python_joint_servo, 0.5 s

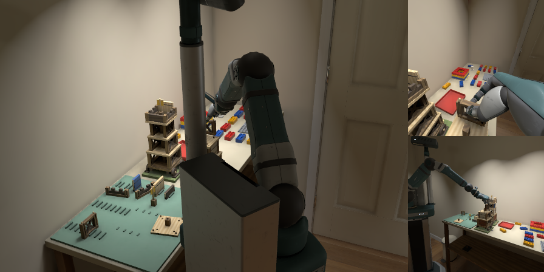R joints -68 34 93 2 52, 289 666 260, -29 54 -79, 87 49 1, 1, tips 15 34 124, 16 56 126, 7 45 63. Torso joints 676. Base. Camera -525 -617 931, 47 76 -44, 84 -54 -3
arm.servo_j([-1.189, 0.599, 1.621, 0.027, 0.901])
arm.gripper.move(0.001)
arm.move_thumb(0.015, 0.034, 0.124)
arm.move_index(0.016, 0.056, 0.126)
arm.move_middle(0.007, 0.045, 0.063)
torso.move(0.676)
base.move(0.000, 0.000, 0.000)

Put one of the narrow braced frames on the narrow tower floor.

arm.servo_j([-1.189, 0.614, 1.623, 0.010, 0.901])
arm.gripper.move(0.000)
arm.move_thumb(0.017, 0.044, 0.121)
arm.move_index(0.017, 0.047, 0.123)
